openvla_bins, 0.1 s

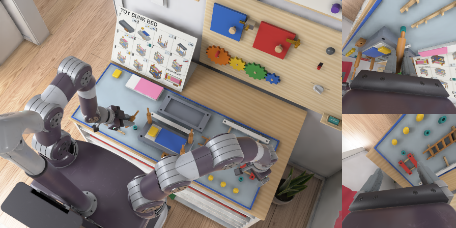R 326 238 1346, 0 43 90, -53 -77 37, 94. L -183 32 1502, 61 16 78, -25 -89 38, 19. Base. Camera 2188, -1 -43 -90

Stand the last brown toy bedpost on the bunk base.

128 128 128 128 128 128 255 136 134 124 129 150 129 24 128 128 128
